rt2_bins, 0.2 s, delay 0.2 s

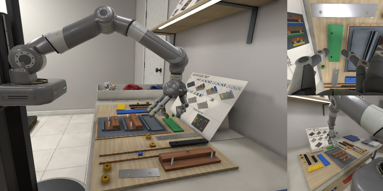R 724 -66 72, 0 0 -100, -100 -5 0, 38, tips 0 -31 175, 30 124 158, 0 30 178, -30 124 158. Base. Camera 449 -776 341, 16 96 -23, 99 -16 4

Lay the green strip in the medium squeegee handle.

0 127 128 119 128 128 128 191 128 128 128 128 128 128 128 128 128 128 128 128 128 128 128
